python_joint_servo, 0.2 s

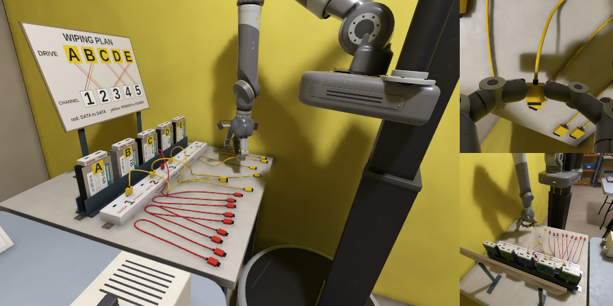R joints -2 53 1 131 22 -9 25, 416 5 69, 6 -4 -100, 77 -64 7, 16, tips 0 -21 158, 30 95 176, 0 18 161, -30 96 176. Torso joints 864. Base. Camera -53 755 454, 52 -76 -39, -80 -59 8
arm.servo_j([-0.037, 0.927, 0.010, 2.295, 0.388, -0.165, 0.430])
arm.gripper.move(0.016)
arm.move_thumb(0.000, -0.021, 0.158)
arm.move_index(0.030, 0.095, 0.176)
arm.move_middle(0.000, 0.018, 0.161)
arm.move_ring(-0.030, 0.096, 0.176)
torso.move(0.864)
base.move(0.000, 0.000, 0.000)

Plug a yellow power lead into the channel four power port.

arm.servo_j([-0.056, 0.896, -0.004, 2.258, 0.232, -0.098, 0.274])
arm.gripper.move(0.001)
arm.move_thumb(0.000, -0.009, 0.151)
arm.move_middle(0.000, -0.002, 0.150)
